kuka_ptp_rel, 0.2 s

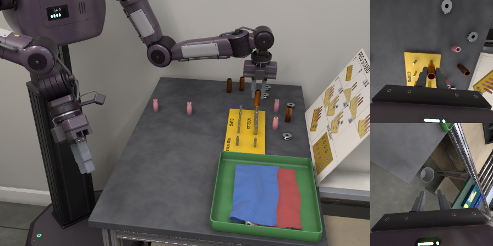R joints 101 46 -117 107 -52 -26 56, 574 -193 1003, 53 0 -85, 85 0 53, 31. L joints 16 15 31 84 15 -106 82, 453 523 921, 0 0 -100, 75 66 0, 20. Torso joints 820. Base. Camera 1357 -510 1604, -68 53 -51, 62 79 -1

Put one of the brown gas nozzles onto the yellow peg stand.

L: PTP_REL {A1 -0.04, A2 -0.17, A3 0.13, A4 -0.52, A5 0.02, A6 0.66, A7 -0.14}
L: GRIP(16.3)
